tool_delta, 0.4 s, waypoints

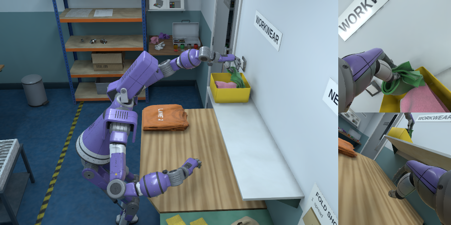R 143 1189 1202, 34 82 46, 49 -57 66, 28, tips 15 25 125, 21 69 125, 4 68 125, -13 69 122. L 410 792 1639, 56 83 3, -83 56 -4, 1, tips 18 -38 125, 21 -56 127, 9 -52 126, -12 -78 122. Base. Camera 2141, 0 56 83, 100 -1 0

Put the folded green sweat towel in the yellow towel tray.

R500500500500500500501t500500500m500501500r500500500 L500509500495501500499t503460477i497529486m496514492r500500500
